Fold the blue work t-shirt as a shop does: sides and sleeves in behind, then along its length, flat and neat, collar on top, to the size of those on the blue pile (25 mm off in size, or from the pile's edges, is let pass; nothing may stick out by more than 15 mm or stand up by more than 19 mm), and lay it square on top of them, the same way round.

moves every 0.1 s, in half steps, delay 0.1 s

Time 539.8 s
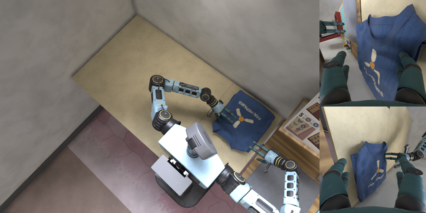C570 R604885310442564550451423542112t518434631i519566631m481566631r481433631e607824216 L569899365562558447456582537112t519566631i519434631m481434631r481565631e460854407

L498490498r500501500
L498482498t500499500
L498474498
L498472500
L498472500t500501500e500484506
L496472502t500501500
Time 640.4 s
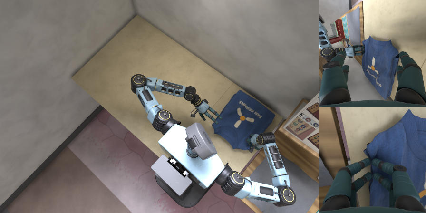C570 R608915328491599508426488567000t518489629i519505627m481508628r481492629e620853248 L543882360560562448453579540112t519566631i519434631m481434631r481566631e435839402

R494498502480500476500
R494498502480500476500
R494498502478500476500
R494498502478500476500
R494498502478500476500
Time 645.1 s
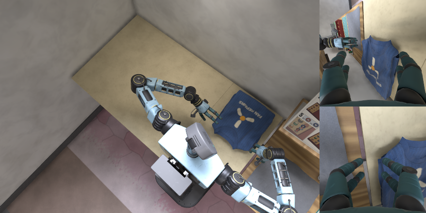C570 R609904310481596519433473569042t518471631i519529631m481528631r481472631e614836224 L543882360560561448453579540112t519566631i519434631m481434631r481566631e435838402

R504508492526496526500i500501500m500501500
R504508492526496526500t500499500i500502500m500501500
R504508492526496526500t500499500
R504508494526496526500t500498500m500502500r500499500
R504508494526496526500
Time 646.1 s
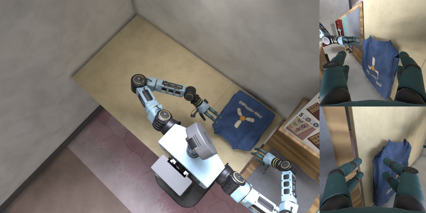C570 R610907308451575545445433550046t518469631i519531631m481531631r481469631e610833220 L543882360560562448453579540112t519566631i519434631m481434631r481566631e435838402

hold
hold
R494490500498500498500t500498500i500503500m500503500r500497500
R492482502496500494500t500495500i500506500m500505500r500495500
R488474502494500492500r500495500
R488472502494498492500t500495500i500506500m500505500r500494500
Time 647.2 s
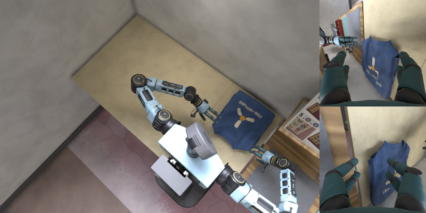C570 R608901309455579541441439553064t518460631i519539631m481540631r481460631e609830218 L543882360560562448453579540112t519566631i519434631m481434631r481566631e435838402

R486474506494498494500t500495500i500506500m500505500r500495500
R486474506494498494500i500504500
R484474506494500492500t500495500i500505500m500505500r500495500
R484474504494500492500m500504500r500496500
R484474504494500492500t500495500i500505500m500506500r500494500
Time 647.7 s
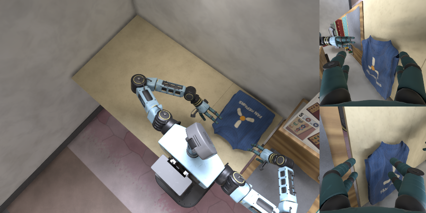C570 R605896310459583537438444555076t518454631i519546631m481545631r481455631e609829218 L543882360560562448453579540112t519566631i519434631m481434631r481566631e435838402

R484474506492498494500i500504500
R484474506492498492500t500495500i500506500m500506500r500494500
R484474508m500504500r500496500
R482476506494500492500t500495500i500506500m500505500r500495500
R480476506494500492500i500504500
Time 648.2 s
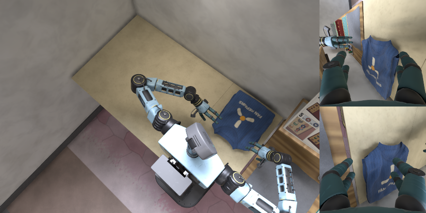C570 R603891311463587533435451557089t518448631i519552631m481552631r481448631e610830219 L543882360560562448453579540112t519566631i519434631m481434631r481566631e435838402

R482476508494500492500t500495500i500505500m500505500r500495500
R482476508494498492500
R482476508494498492500t500495500i500505500m500505500r500495500
R480476508494498494500m500504500r500496500
R478476510494498494500t500495500i500505500m500505500r500495500
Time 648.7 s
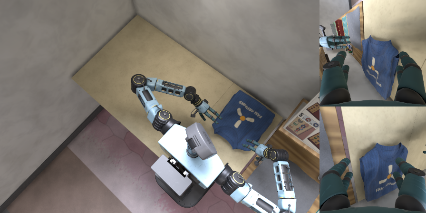C570 R599886313468590529432457559102t518441631i519559631m481558631r481442631e611831221 L543882360560562448453579540112t519566631i519434631m481434631r481566631e435838402

R480476510494500494500
R478476508492500492500t500495500i500505500m500505500r500495500
R480476508494500492500
R480478508494498492500
R484484506
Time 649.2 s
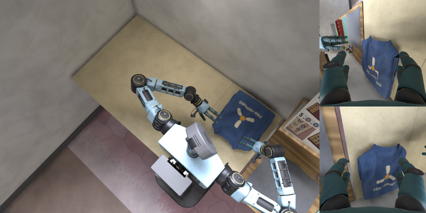C570 R596882314472593524430463561112t518434631i519565631m481565631r481435631e614833225 L543882360560562448453579540112t519566631i519434631m481434631r481566631e435838402

hold
hold
hold
hold
L502496494506500506500
L504494492510500512500
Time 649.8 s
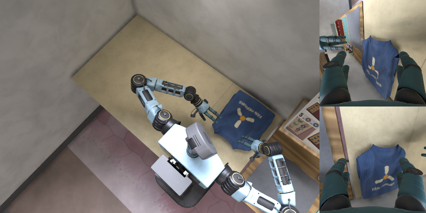C570 R594880315474594522428465561112t518434631i519566631m481566631r481434631e615835227 L543882360560562448453579540112t519566631i519434631m481434631r481566631e435838402

L508492490514500516500
L508492490516500518500
L508492488518500520500
L508492488518500520500
L508492488518500520500
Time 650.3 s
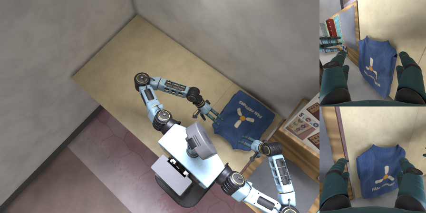C570 R594880315474594522428465561112t518434631i519566631m481566631r481434631e615835227 L544881359553571454446570546112t519566631i519434631m481434631r481566631e441839405

L510492490518498518500
L510492490516500518500
L508492488516500518500e562492519
L508492488516500520500
L508492488518500520500
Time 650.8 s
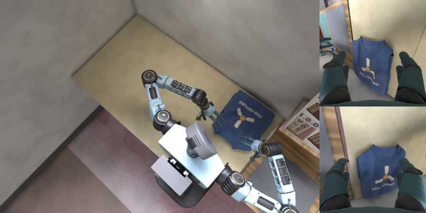C570 R594880315474594522428465561112t518434631i519566631m481566631r481434631e615835227 L546880357543582463437557553112t519566631i519434631m481434631r481566631e453840409

L508494488518500520500
L508494488518500518500
L508494488516500518500
L508492488516500518500
L506494492512500514500
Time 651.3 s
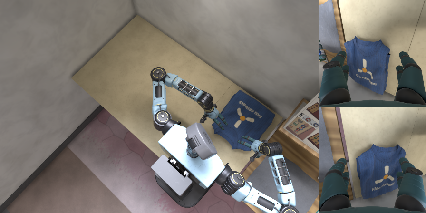C570 R594880315474594522428465561112t518434631i519566631m481566631r481434631e615835227 L548879355532591473431541559112t519566631i519434631m481434631r481566631e467837411

L502496494
hold
hold
hold
hold
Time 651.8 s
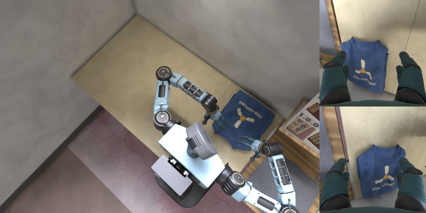C570 R594880315474594522428465561112t518434631i519566631m481566631r481434631e615835227 L548879354526594478429534561112t519566631i519434631m481434631r481566631e473836412

L512502520498500498500
L526504542
L539506558498500496500
L543508564498500496500
L543510564498500496500
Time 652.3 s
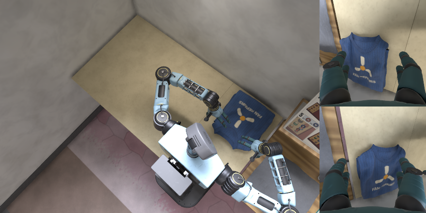C570 R594880315474594523428465561112t518434631i519566631m481566631r481434631e615835227 L553880360527594477429535561112t519566631i519434631m481434631r481566631e473837412

L543512562498498496500
L543514560498498496500
L543516560498498496500
L541518560498500496500e514506498
L541518558498500496500e516506498
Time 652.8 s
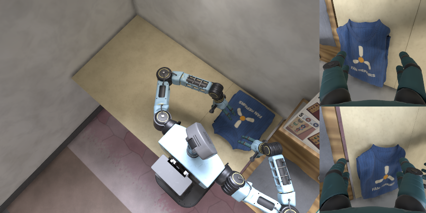C570 R594880315474594523428465561112t518434631i519566631m481566631r481434631e615835227 L562882372529592475429538560112t519566631i519434631m481434631r481566631e474839411

L541518556498500494500e518504498
L539518554
L539520552498500496500
L537520552498498496500
L538522550498498496500
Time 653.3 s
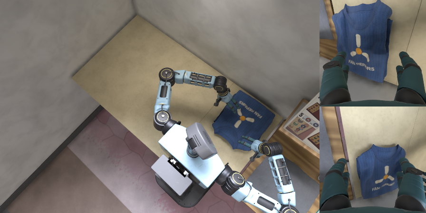C570 R594880315474594522428465561112t518434631i519566631m481566631r481434631e615835227 L570886383531591473431541559112t519566631i519434631m481434631r481566631e477840411

L538524550498498496500
L538526548498500496500
L538530550498500496500
L538532550498500494500
L538534548
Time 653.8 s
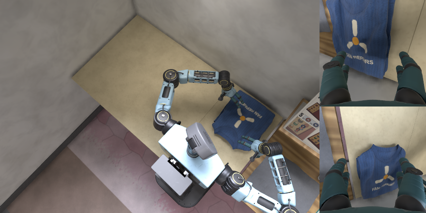C570 R594880315474594522428465561112t518434631i519566631m481566631r481434631e615835227 L578891393533590471432544558112t519566631i519434631m481434631r481566631e482843410

L536536546
L534536542498498496500
L530536538
L526536534
L522534526500500496500
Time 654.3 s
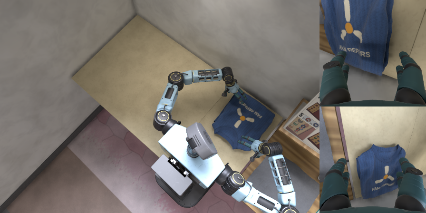C570 R594880315474594522428465561112t518434631i519566631m481566631r481434631e615835227 L585899401535589469432546557112t519566631i519434631m481434631r481566631e489846407

L518532520
L516532514
L514530508
L514528506
L514528502e522506488
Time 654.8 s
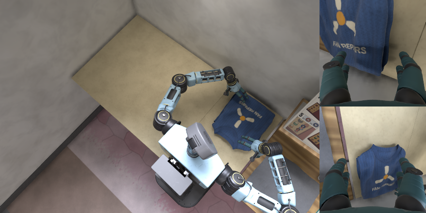C570 R594880315474594522428465561112t518434631i519566631m481566631r481434631e615835227 L589905405536588469433547557112t519566631i519434631m481434631r481566631e495849405

L512526502e524502490
L510524498
L506516498
hold
hold
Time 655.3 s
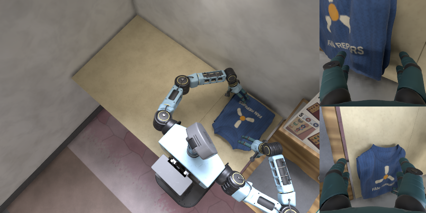C570 R594880315474594522428465561112t518434631i519566631m481566631r481434631e615835227 L592910405536588469433547557112t519566631i519434631m481434631r481566631e498850403

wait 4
L496500500
hold
hold
hold
L500492496
L504488490498500498500
L506484488
L508484486496500496500
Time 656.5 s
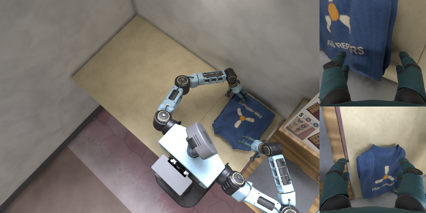C570 R594880315474594522428465561112t518434631i519566631m481566631r481434631e615835227 L592910405536588469433547557112t519566631i519434631m481434631r481566631e498850403

L508486486496500496500
L508490486496500494500
L508494486
L508496488496500496500
L508496488496500496500
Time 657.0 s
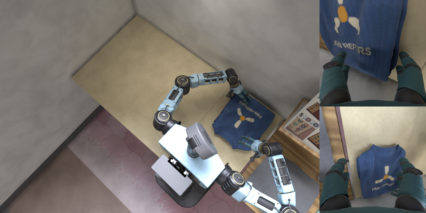C570 R594880315474594522428465561112t518434631i519566631m481566631r481434631e615835227 L594907402538586467434550556112t519566631i519434631m481434631r481566631e499850402

L508496488
L508496488498500496500
L508496488498500496500
L508496488498500496500
L508496490496500496500
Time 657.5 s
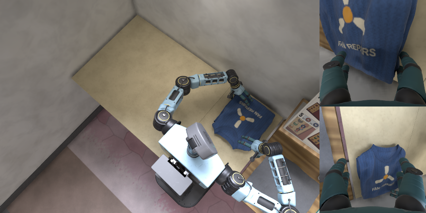C570 R594880315474594522428465561112t518434631i519566631m481566631r481434631e615835227 L596907400540585466435553555112t519566631i519434631m481434631r481566631e500851402

L508496490496500496500
L508496490
hold
L502498496500500498500
hold
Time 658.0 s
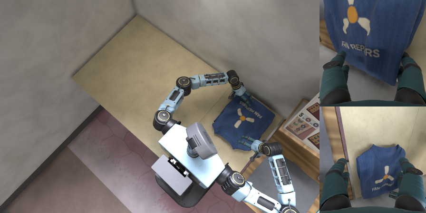C570 R594880315474594522428465561112t518434631i519566631m481566631r481434631e615835227 L598906398542583464437555554112t519566631i519434631m481434631r481566631e501852401

L498498498
hold
Lt500499500
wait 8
L492500504
L484500510
L480500514502500502500
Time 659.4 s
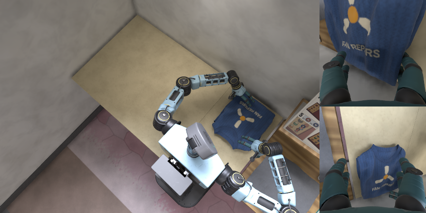C570 R594880315474594523428465561112t518434631i519566631m481566631r481434631e615835227 L598906398542583464437556554112t519566631i519434631m481434631r481566631e500852401

L478500514
L478500514
L478502512502500502500
L480502510502500502500
L482500508502500504500
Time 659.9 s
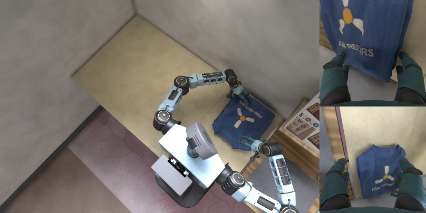C570 R594880315474594523428465561112t518434631i519566631m481566631r481434631e615835227 L594907401541584465436554555112t519565631i519434631m481434631r481566631e497852403

L482500508
L484500506502500504500
L484502502
L486502498504500502500
L482502492
